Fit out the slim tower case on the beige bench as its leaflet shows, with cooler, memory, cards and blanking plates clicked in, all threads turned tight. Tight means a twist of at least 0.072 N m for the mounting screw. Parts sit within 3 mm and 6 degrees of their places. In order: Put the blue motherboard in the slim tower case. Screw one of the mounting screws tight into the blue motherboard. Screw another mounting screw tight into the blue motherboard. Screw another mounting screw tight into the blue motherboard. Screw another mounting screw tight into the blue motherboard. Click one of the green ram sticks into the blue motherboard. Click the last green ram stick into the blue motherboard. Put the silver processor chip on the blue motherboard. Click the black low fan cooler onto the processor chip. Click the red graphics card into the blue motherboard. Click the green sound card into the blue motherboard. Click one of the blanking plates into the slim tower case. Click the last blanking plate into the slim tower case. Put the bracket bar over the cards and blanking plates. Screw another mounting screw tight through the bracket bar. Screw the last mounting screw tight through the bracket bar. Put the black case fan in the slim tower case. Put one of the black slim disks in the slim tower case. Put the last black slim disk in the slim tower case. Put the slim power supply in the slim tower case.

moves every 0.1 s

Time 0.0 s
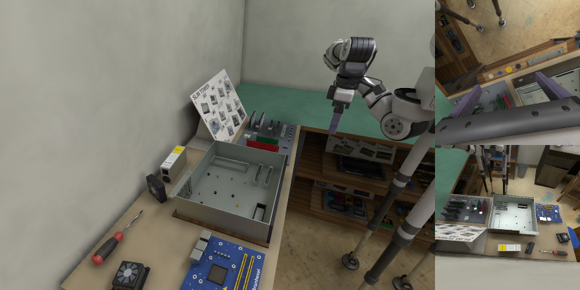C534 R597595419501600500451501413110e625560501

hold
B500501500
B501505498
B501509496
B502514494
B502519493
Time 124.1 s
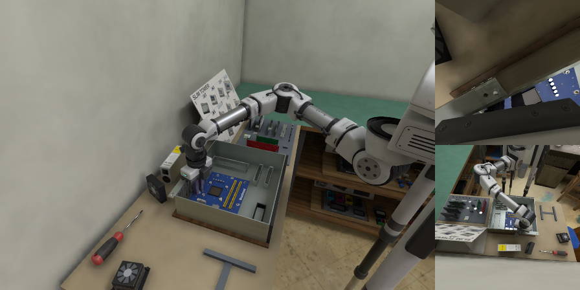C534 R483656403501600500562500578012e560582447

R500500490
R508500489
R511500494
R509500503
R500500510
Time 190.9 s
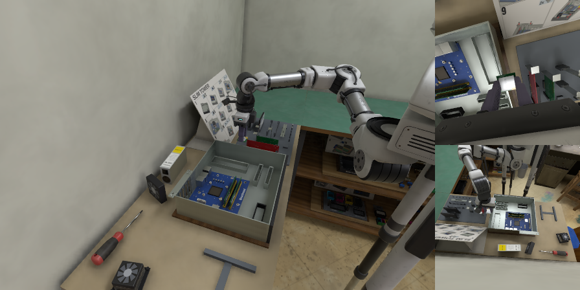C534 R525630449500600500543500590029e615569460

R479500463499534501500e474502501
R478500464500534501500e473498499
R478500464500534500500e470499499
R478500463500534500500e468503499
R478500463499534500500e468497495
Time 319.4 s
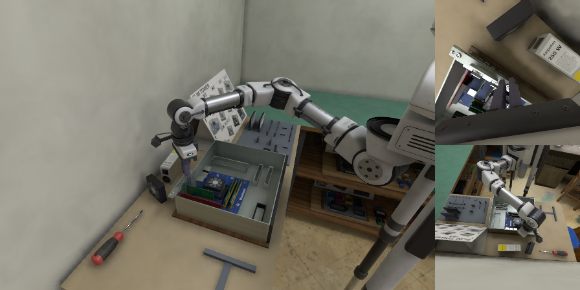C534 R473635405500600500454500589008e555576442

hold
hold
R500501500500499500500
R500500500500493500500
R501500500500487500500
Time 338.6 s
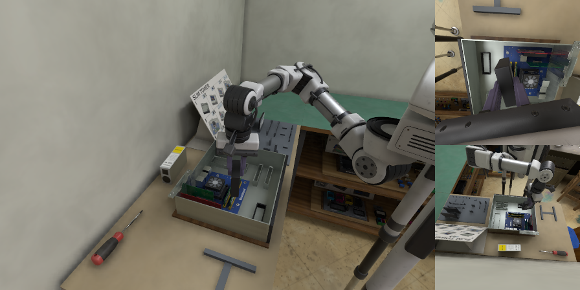C534 R517616381501600501401501513024e572565449

R551503484499520499500e520503510
R543512487499518499500e513512510
R533522490499514500500e508514508
R519531494
R508535497
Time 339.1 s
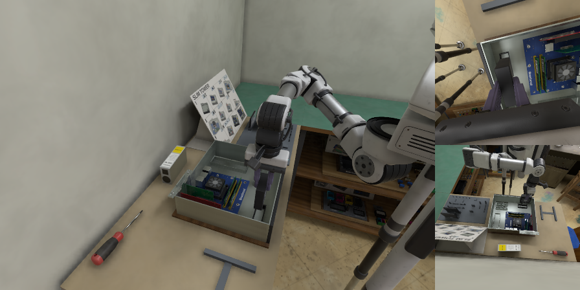C534 R534624376501600500406501535024e579569454

R502534499
R500528500500501500500
R500516500
R500505499500500500500
hold
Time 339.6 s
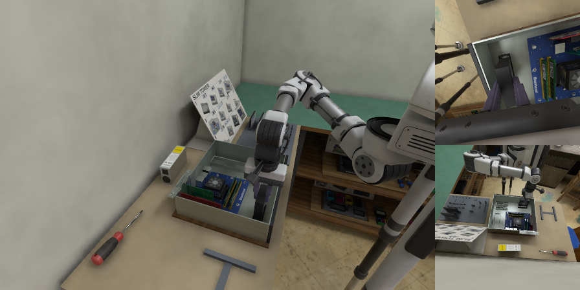C534 R535636375502600499407502536024e578574455

hold
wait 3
R499502499504500498500
R499505497508500497500
R498506497508500497500
R499506498505500499500
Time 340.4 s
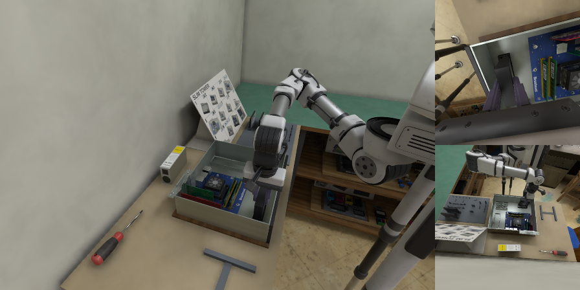C534 R534637375505600508407502536024e572570450

R499504498
R499503497499500500500
R500502500495500502500
R502503504491500504500
R502505504492500503500
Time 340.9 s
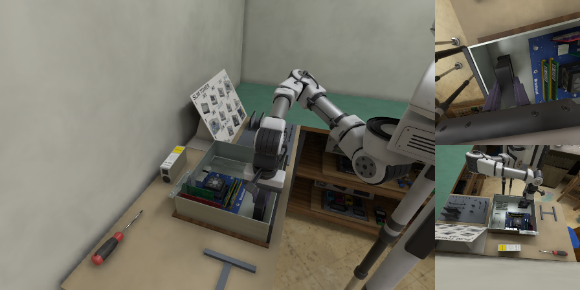C534 R534639375502600503407501536024e575573453

R501507502
R500508500
R500508500
R500506500
R500505500
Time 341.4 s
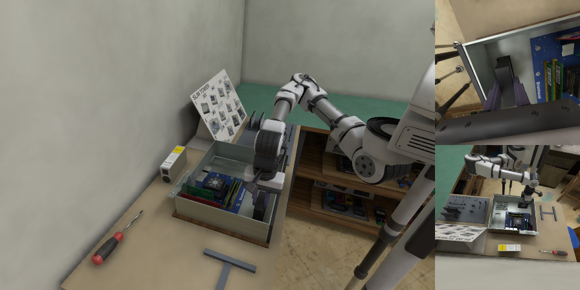C534 R534643375502600500407502536024e576576454

hold
hold
hold
R500500500500500500511
hold
hold
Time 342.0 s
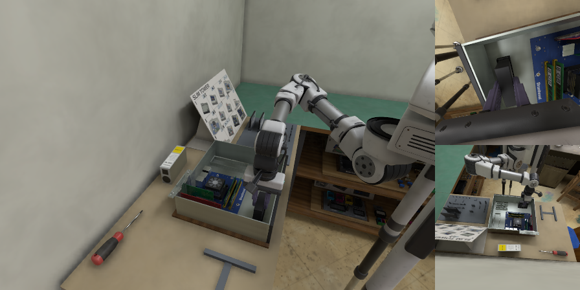C534 R535643375501600499407501536028e576577455

hold
hold
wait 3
R501488500
R501475503500500500487
R501469514
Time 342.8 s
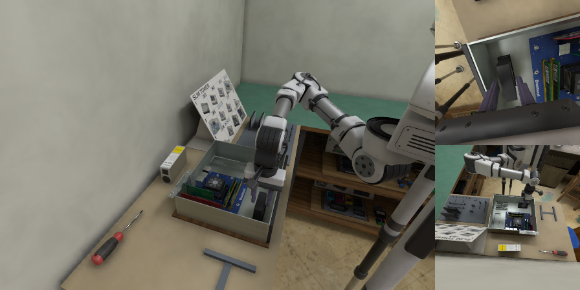C534 R535638376501600500407501536035e578574455

R502471528
R505481542
R507493550
R509500554501500500500
R510501555
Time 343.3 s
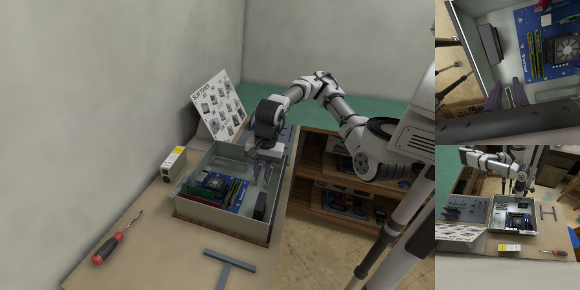C534 R537630397501600499407501536022e600577461

R511500555
R511500554
R511500554
R511500554
R511500554
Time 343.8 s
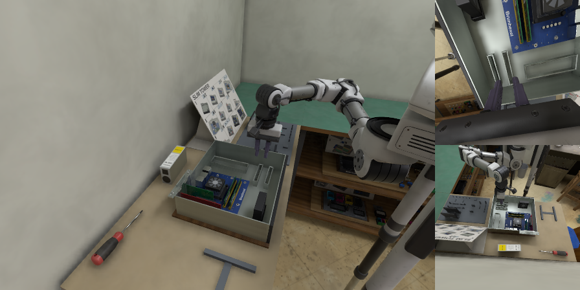C534 R542630426501600499407501536022e623584463

R511500554e531495493
R511500554e527491492
R511500554e522497494
R511500554
R511500554
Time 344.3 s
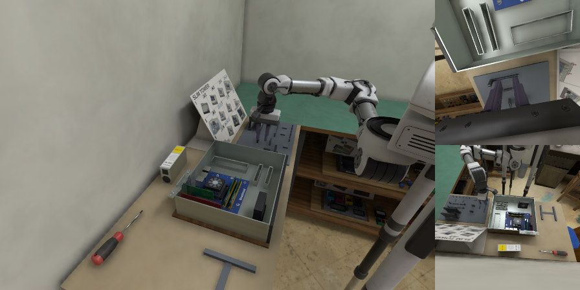C534 R547630454501600499407501536022e636584460

R511500554
R511500554
R511500554
R510500553
R510500553
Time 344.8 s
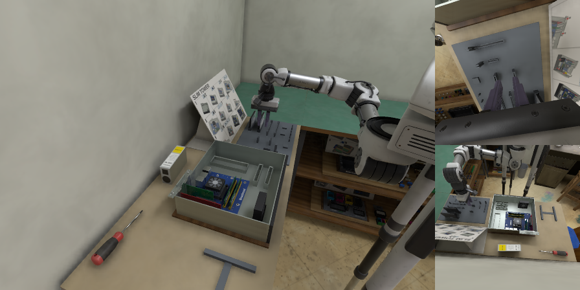C534 R552630483501600499407501536022e638586460

R510500554501500501500
R510500554
R510500554
R510500553
R509502550
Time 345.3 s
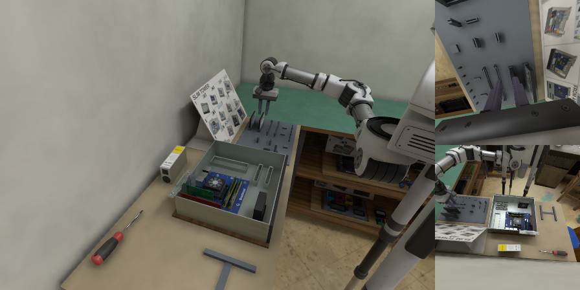C534 R558630512500600499407500536022e631586462

R506510534
R502518517
R499515506
hold
hold
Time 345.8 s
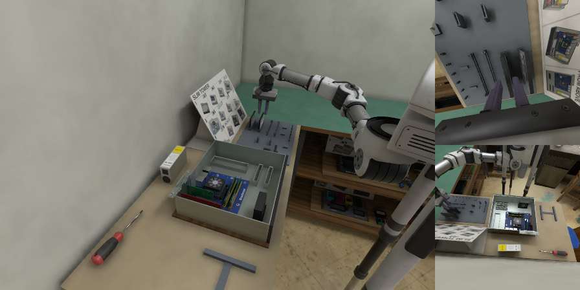C534 R559636521500600500407500536022e627589463

hold
R500506501
R501513501500500499500
R501516501
R500514500
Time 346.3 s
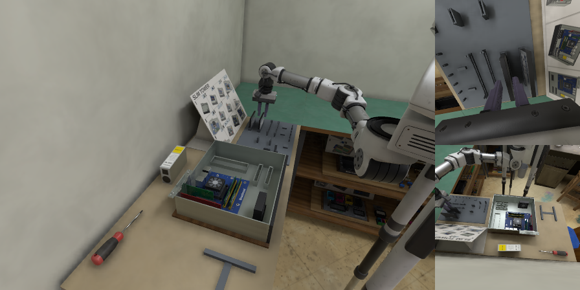C534 R559640522501600500407501536022e627591463

R500513500
R500512500
R500508500
hold
hold
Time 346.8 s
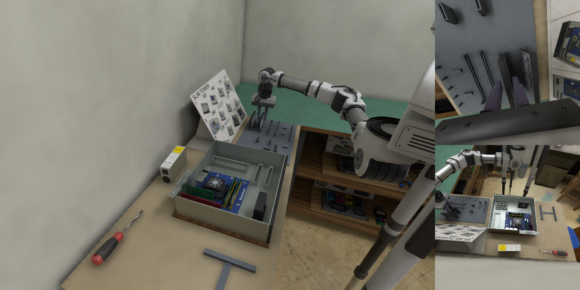C534 R559645522501600500407501536022e627593463

R499500500500500500478
hold
R500500500
hold
hold
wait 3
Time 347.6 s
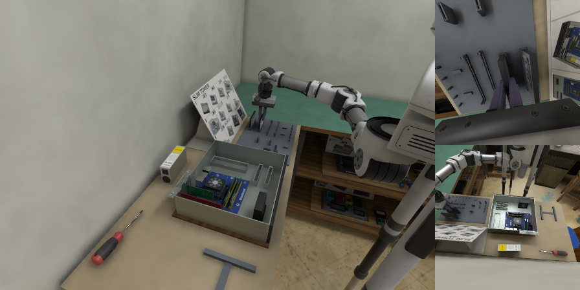C534 R559645522501600500407501536009e627593463

R500489500
R500477500
R500461499
R499452497
R497450487
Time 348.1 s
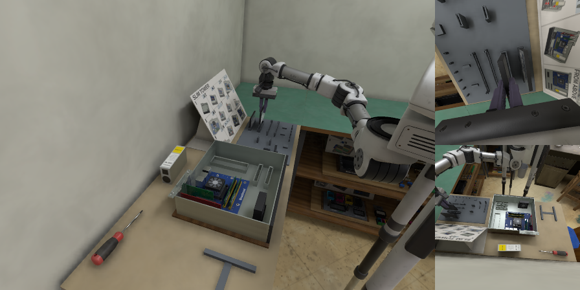C534 R559630521501600500407501536009e626586463

R495456475
R492472461e515476491
R490488451e519482491
R488497446
R488499445
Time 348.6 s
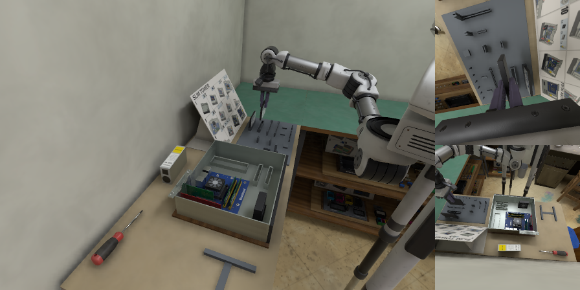C534 R555618501501600501407501536009e633576459

R488500445
R488501445
R488501444500500500500
R488500445
R488500445
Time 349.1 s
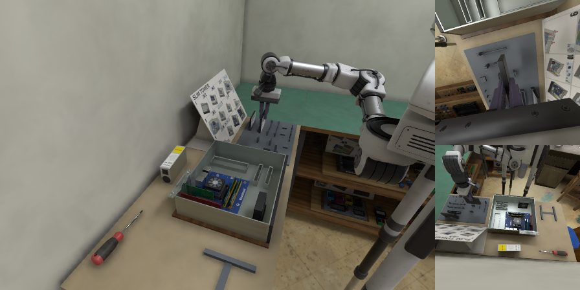C534 R550618472501600502407501536009e637573457

R487500445
R488500445
R488500444
R488500444e483498504
R487502445
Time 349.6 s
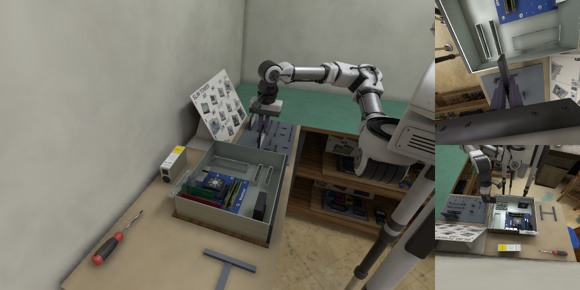C534 R545618442501600502407501536009e632569457

R488507450
R490514456
R494525471
R497533486
R499534496
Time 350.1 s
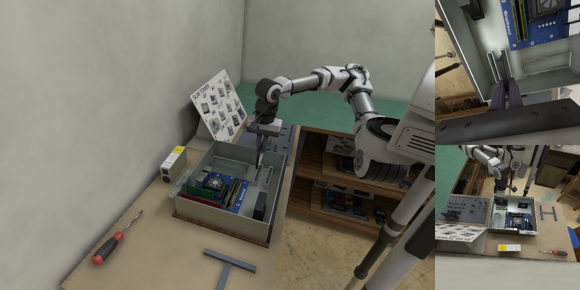C534 R541628424502600501407501536009e623570459

R499529499
R500516500
R500505500
R500500500
hold
hold
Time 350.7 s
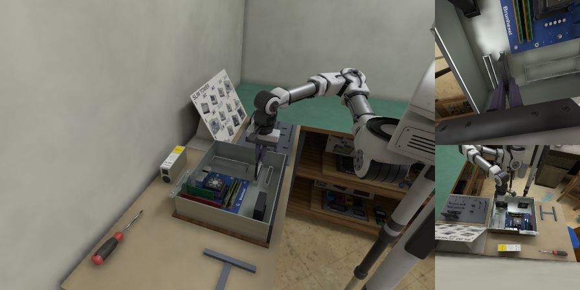C534 R541636424501600501407501536009e622574460

hold
hold
R500501499503500499500
R500503499506500498500
R500506498506500498500
R500506499503500499500
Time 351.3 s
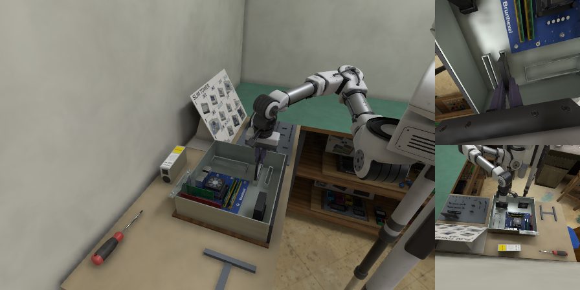C534 R541637423503600508407500536009e619571460

R500504498
R499502497
R500503499496500502500
R501504502493500503500
R501506502494500503500
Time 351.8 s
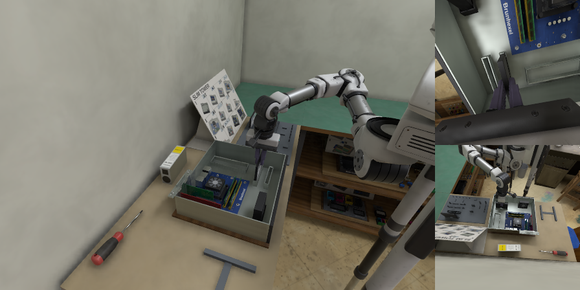C534 R541639423501600502407500536009e621574461

R501507501497500501500
R500508500
R500509500
R500509500
R500508500
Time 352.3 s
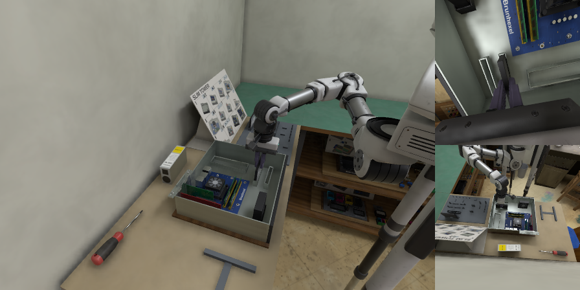C534 R541644423500600501407500536009e622577461

R500506500
R500504500
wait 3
R500500500500500500510
hold
hold
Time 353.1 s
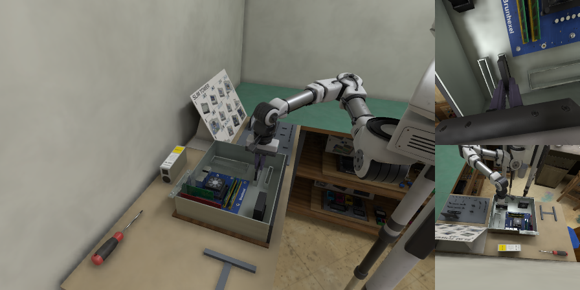C534 R541646423500600501407500536009e622578462

hold
hold
hold
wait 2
R500487500
R500474502500500500503
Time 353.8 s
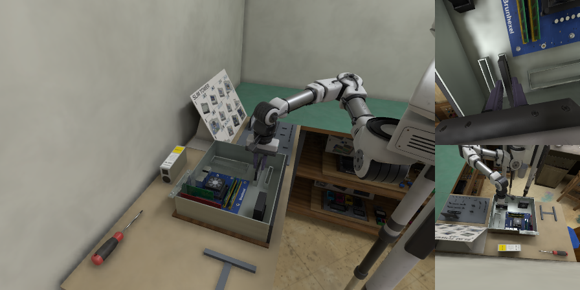C534 R541644423500600501407500536019e622577461

R502464512
R503464524
R504476539
R505491551
R505500557
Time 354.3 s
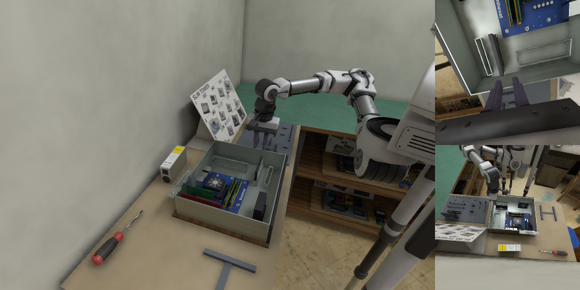C534 R542630439500600500407500536022e630574459

R505501557
R506500556
R506500557
R505500557
R505501557
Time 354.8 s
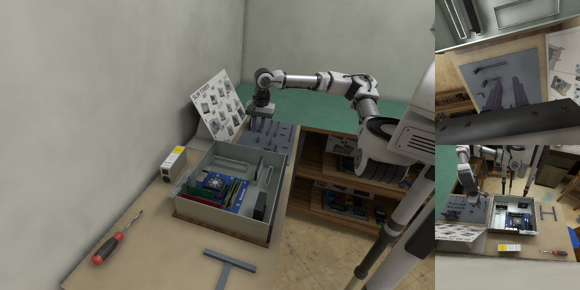C534 R544630469500600500407500536022e633578460

R505501556
R505500556
R505500556
R505500557
R504500557
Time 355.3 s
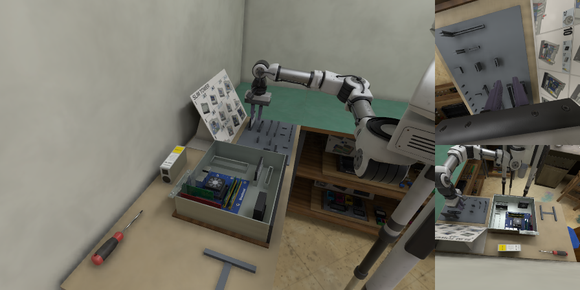C534 R546630495500600500407500536022e628581461

R504501556
R504501556
R504503552
R503513535
R501520517
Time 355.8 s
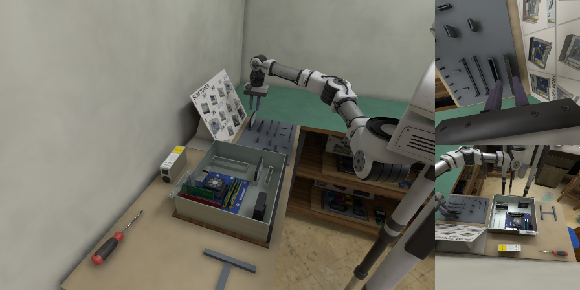C534 R548632524500600499407500536022e614584463

R499516506
hold
hold
hold
R500506501
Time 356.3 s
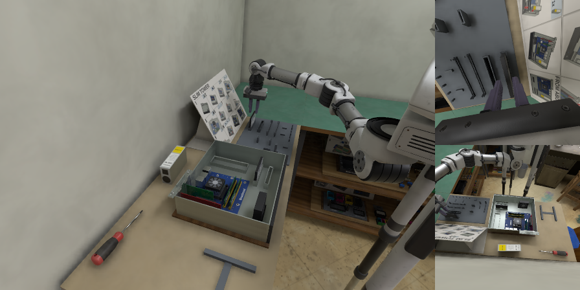C534 R548636526500600500407500536022e613586464

R500512501
R500514501
R500513500
R500513500
R500512500
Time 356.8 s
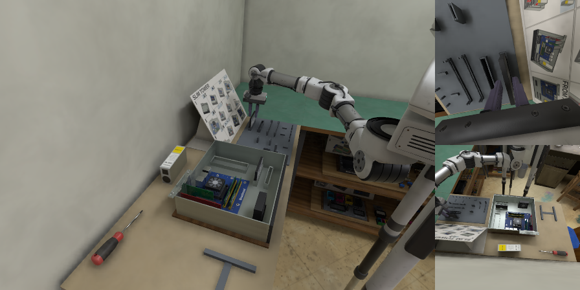C534 R548643526500600501407500536022e614589464

R500507500
hold
hold
R500500500500500500478
hold
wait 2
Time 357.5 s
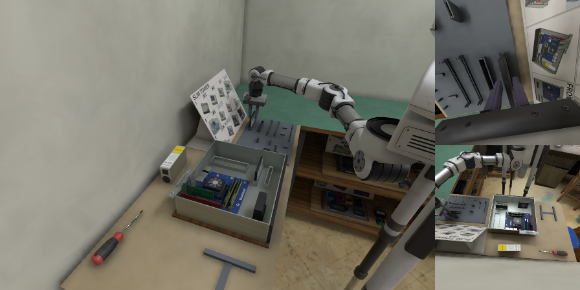C534 R548644526500600501407500536016e614590464

hold
hold
hold
hold
R500490500
R500478500
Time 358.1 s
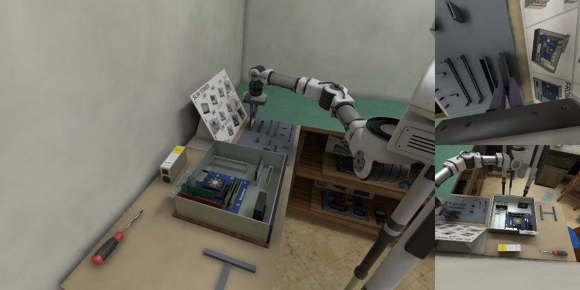C534 R548643526500600501407500536009e614589464

R500463499
R500454497
R500451489
R500456477
R500470463
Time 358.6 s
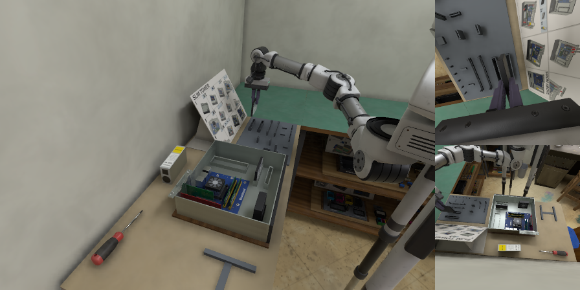C534 R548620519500600501407500536009e615578462

R500485453
R500496447
R500499446
R500500445
R500500445
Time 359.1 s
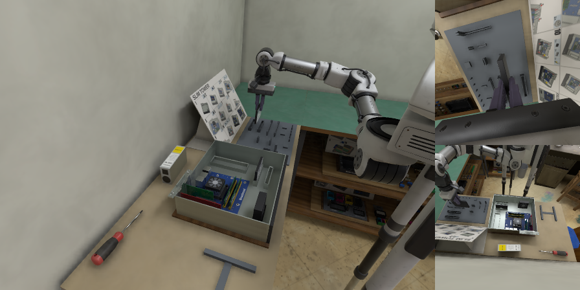C534 R549618492500600501407500536009e630574459

R500501445
R500500446
R500500446
R500500445
R500501445
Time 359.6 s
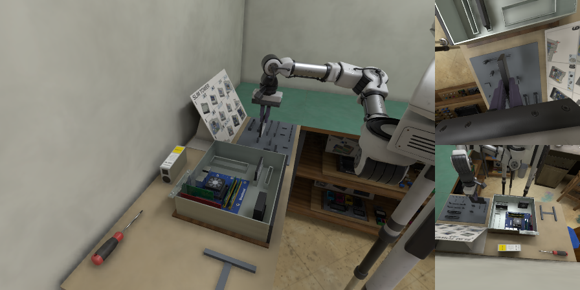C534 R550618463500600501407500536009e638571456

R500500445
R500500445
R500500445
R499500445
R499501446
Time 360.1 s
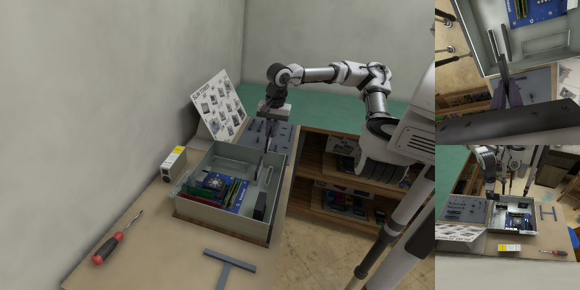C534 R551618435501600501407500536009e638567454

R500508451
R500516459e487507508
R499526474e486522513
R498533487e491524512
R499533496
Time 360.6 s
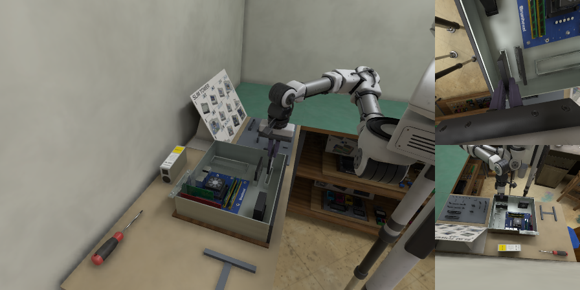C534 R551628420501600501407500536009e632572458

R500527498
R500516500
hold
R500500500
hold
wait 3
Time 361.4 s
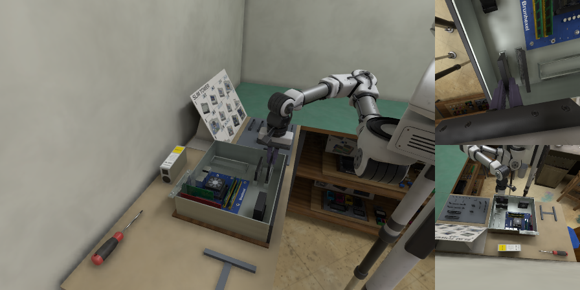C534 R551636420500600501407500536009e632575459

R500501500503500499500
R499503500506500498500
R499505499505500498500
R500506499503500498500
R500504497
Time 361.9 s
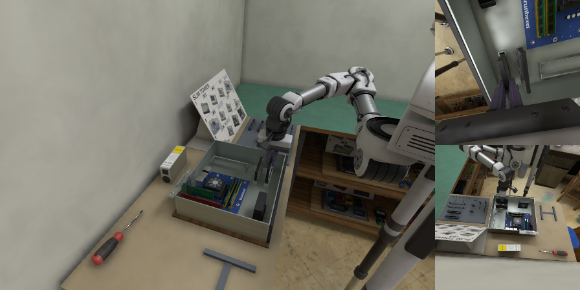C534 R551638420503600507407500536009e628572459

R499502497500500500500
R499503499496499502500
R501504502492500503500
R501506502493500503500
R501507501
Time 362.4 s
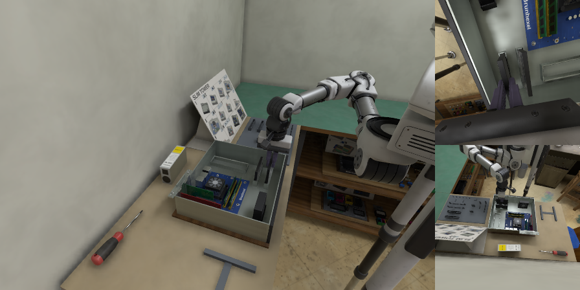C534 R551640420501600500407500536009e631576460

R500508500
R500509500
R500509500
R500508500
R500506500
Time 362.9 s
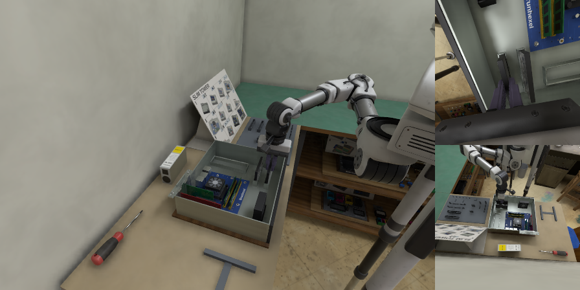C534 R551644420500600500407500536009e631579460

R500504500
R500502500
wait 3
R500499500500500500510
hold
hold
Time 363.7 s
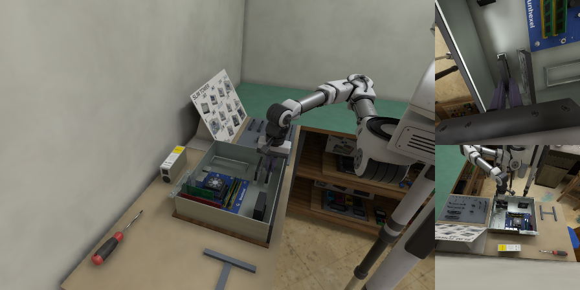C534 R551645420500600500407500536009e631579460

hold
hold
hold
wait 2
R500489500
R499477500500500500539
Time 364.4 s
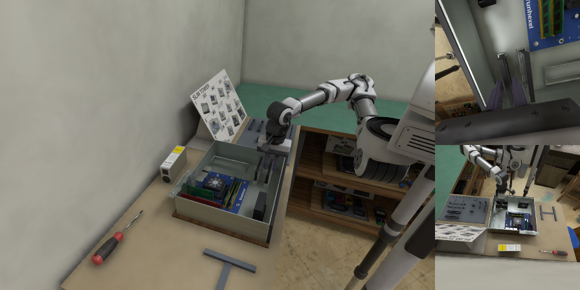C534 R551642420500600500407500536019e631578460

R491467501
R481464503
R466475506500499500500
R455490507
R449499508500499500500
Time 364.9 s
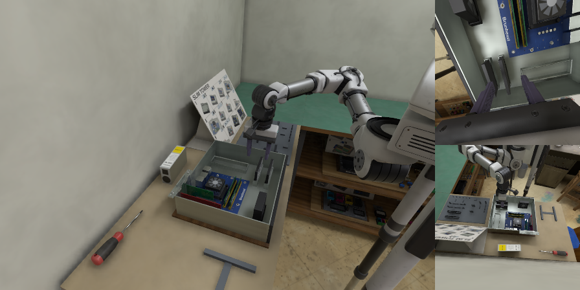C534 R538630422500600500406500535054e619572460

R448500509500499500500
R448500509
R447500509500499501500
R447501509
R448501509501499501500
